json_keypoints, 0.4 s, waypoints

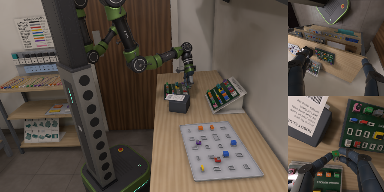R 472 -379 113, 4 4 -100, 49 87 6, 13, tips 0 -16 145, 12 14 146, -12 14 146. L 441 190 270, 0 -48 -88, 68 64 -35, 126, tips 0 75 145, 12 -74 147, -12 -74 147. Base. Camera -517 -1174 679, 54 71 -44, 76 -64 -10
{"right": {"points": [467.5, -384.3, 233.1, 463.8, -393.3, 112.3, 480.0, -364.7, 114.2], "thumb": [0.0, -15.7, 144.8], "index": [11.5, 14.4, 146.4], "middle": [-11.5, 14.2, 146.2]}, "left": {"points": [441.7, 247.4, 375.5, 490.7, 237.0, 244.3, 391.8, 142.8, 296.1], "thumb": [0.0, 75.2, 145.4], "index": [11.5, -74.1, 146.5], "middle": [-11.5, -74.1, 146.5]}, "base": [0.0, 0.0, 0.000]}

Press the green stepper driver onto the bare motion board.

{"right": {"points": [544.8, -284.9, 194.1, 544.9, -286.8, 73.7, 558.1, -271.8, 75.1], "thumb": [0.0, -3.8, 140.1], "index": [11.5, 5.0, 142.6], "middle": [-11.5, 4.9, 142.5]}, "left": {"points": [441.5, 247.0, 375.6, 490.5, 236.6, 244.4, 391.6, 142.4, 296.2]}, "base": [0.3, 0.1, 0.000]}
